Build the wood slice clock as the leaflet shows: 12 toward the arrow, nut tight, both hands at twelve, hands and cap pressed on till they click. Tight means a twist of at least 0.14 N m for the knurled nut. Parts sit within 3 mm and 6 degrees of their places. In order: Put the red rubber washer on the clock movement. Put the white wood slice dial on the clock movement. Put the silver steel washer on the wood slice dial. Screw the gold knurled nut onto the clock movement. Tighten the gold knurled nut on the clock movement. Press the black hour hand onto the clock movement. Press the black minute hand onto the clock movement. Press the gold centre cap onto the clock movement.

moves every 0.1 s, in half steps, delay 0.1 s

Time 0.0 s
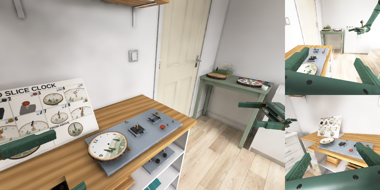C523 R594566355403507521521493598110e668495323 L464550292568508573570525433110e470518202

hold
B502498502
B507491506
B514483512
B521476518
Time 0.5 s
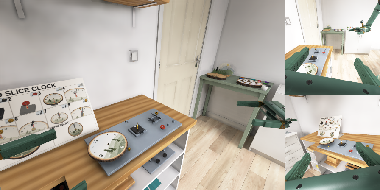C523 R593565359402507519519492598110e668495330 L465550294566507574571525434110e473518205

B526470523
B529466526
B531464527
B531464528
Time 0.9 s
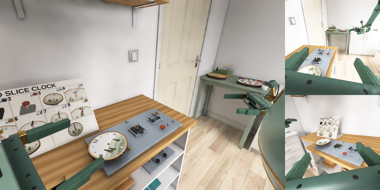C523 R590566380401507512511493599110e668495356 L468550305560508579576525440110e482518216

B529466526
B527469523
B521475518
B515482513
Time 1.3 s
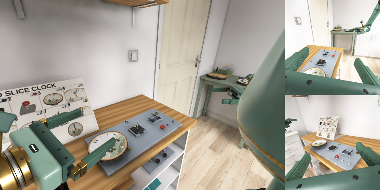C523 R587566399400507505504493600110e665495380 L470551316555508583580525445110e490518227

B507491507
hold
hold
hold
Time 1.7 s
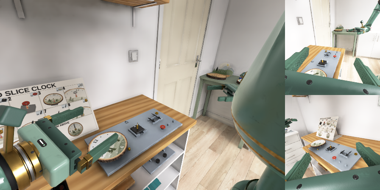C523 R586566401400507503503492600110e665495384 L470550316554508584581525446110e492518229

hold
hold
hold
hold
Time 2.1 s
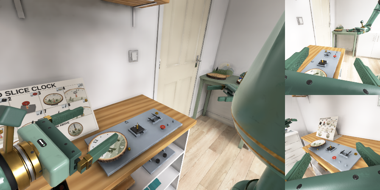C523 R586566401400507504503493600110e665495384 L470550317554508584581525446110e492518229

hold
hold
R500500500500500500460 L500498502500500500460
R492496499500500500460 L497496506496498501460
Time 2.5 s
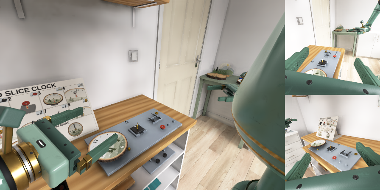C523 R586566401400507504503493600089e665495383 L470550317554508584581525446093e492518229

R482490499500502498460 L492492509491498504473
R467480500499504492474 L487484516482496507500
R451470501498508487500 L479472525472494511500
R433464510498514479500 L474458530461492515500
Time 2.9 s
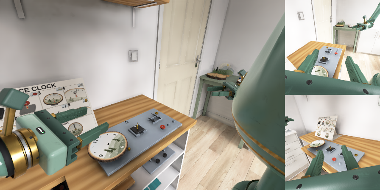C523 R577561402401515509508493599044e666491385 L466546322550526583581521445066e489515227

R421464522495518471500 L469446533454488518500
R417482540492520464500 L467438533450486517500
R421502552492518464500 L472438531452488516500e432448514
R437504543493512474500 L477452524463490513500e445460522
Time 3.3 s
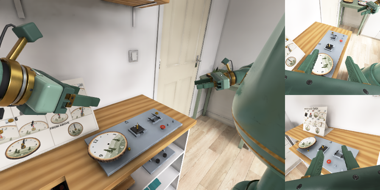C523 R559558410410539520519494598044e665491387 L460533329537560571584512446066e476505226

R453498524495506485500 L485466516474492509500
R465498522496508487500e487584430 L490470510479494506500
R473500527497510485500e476572445 L488470510479496506500
R461496535495514483500e456564463 L485468516474496507500
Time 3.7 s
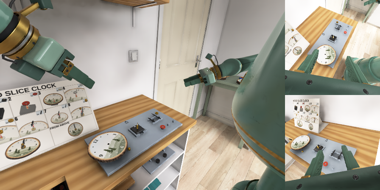C523 R551558415415547522523496597044e661505377 L458527331531572562585508448066e468498231

R437484535492516478500e428562481 L479460525466492510500
R423468530491516474500 L476456528463492511500
R421450518491516474500 L477466526468492510500
R425440500492512478500e423480573 L480478521476494508500
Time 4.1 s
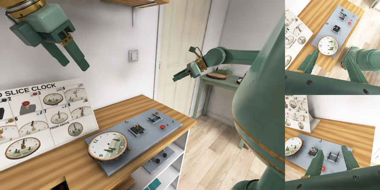C523 R533549420429564528534498594044e643516377 L452519337521589541588501453066e458489245

R453454491493508484500e466414618 L490488510487498504500
R483474493494506491500e489386616 L497494504
R501484496493506493500e490394588 L502498502498500502500
R501482496496506491500e484430552 L500498502
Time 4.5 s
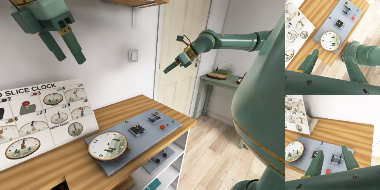C523 R528543419434570529539498592044e636496400 L451518338519591537589500454066e456487250

R495480493496504491500e479468525 L498498502498498500500
R488480490495504493500e477486514 L498500502
R483468483494506489500e466484516 L498500502498500502500
R480442466489510482500e447472525
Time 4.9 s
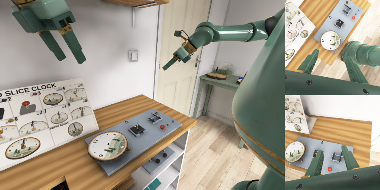C523 R525536416442576529544498590044e631490404 L450518339518592536589500454066e456487251

R488430447488514477500e440462527
R508438436488512479500e457460523
R522452437487512481500e470458519
R524466446487512483500e471462515
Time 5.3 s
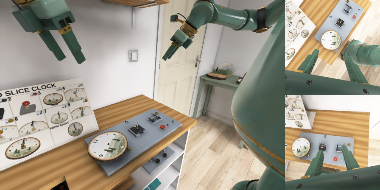C523 R526524405455585527551499586044e621482409 L450518338519591536589500454066e456486251

R514478460488510486500e467466512
R500490476490508486500e468472510
R492498486494506491500e471484505 L500500500
R495500495497502495500
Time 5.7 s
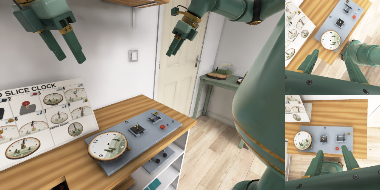C523 R527521399465591524557500582044e614476411 L450518338519591536589500454066e456487251

hold
hold
hold
L500500500
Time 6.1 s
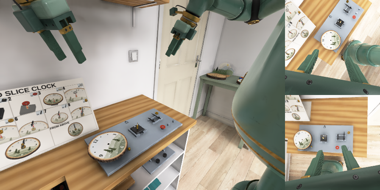C523 R527521399466591524556500583044e614476411 L451518339519591536589500454066e456487251

R500506498 L500506500
R500514498e500514500 L500514500e497504495
R502520500e500522502 L500520500e493510495
R502526500e500528502 L500526500e493518495
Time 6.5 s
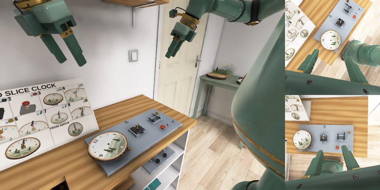C523 R527524399466591524556500583044e614479411 L451521339519591536589500454066e455488251

R500532500e500534502 L500532500e495524495
R500540500e498538502 L500540500e495528495
R500546498e498544502 L500546498e497534495
R500548500e500546502 L500548498e497536495
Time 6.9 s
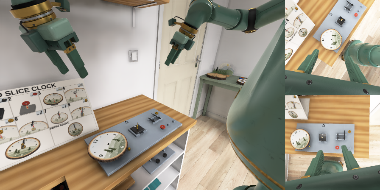C523 R527534399466591524556500583044e614487412 L450532339519591536589500454066e454494250

R500548500e500546502 L500548500e497538495
R500544500e500542502 L500544500e496538497
R500540500e497540504 L500538500e496534497
R500538500e497540504 L500538500e496534499
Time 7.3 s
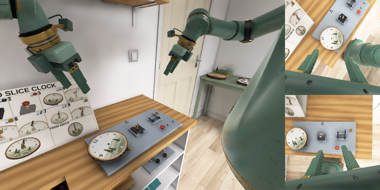C523 R527543399466591524556500583044e613497412 L450540339519591536589500454066e453502250

R502540498e499540504 L502540498e496538497
R500540500498500500500e499542504 L502540498e496538497
R500538500e497542504 L500540500e496538499
R500540500e497542504 L498540500e496536499
